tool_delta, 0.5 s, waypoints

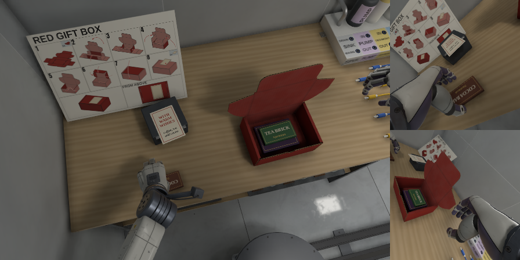R 488 694 375, -15 98 12, -76 -19 62, 36, tips 15 21 124, 21 72 125, 3 73 125, -12 73 122, -27 75 109. L -98 875 180, 0 100 0, 26 0 -96, 73, tips 15 -3 125, 21 -91 126, 4 -92 125, -12 -92 122, -27 -92 108. Base. Camera 921, 0 93 37, 100 0 0

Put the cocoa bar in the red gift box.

R500500500500500500499t500500500i500500500m501500500r500500500l500500500 L504502529500500490492t500496500i500504500m500505500r500504500l499504501 B500499500
